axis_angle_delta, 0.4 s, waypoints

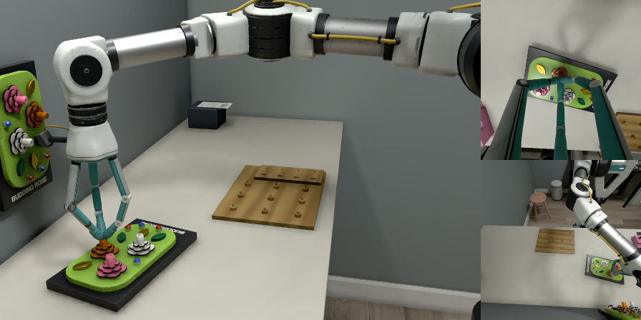R 676 11 853, 0 0 -100, -38 -93 0, 0, tips 0 -6 199, 4 2 199, -5 2 199. Base. Camera 243 655 1260, 25 -90 -35, -96 -27 -1

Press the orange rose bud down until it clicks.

position: -0.2 -0.1 0.6; rotation: -0.12 0.94 0.33 0.3; gripper: 0.0; thumb: 0.0 0.4 -0.2; index: -0.7 -0.5 -0.2; middle: 0.6 -0.3 -0.2
base: 0.0 0.0 0.0
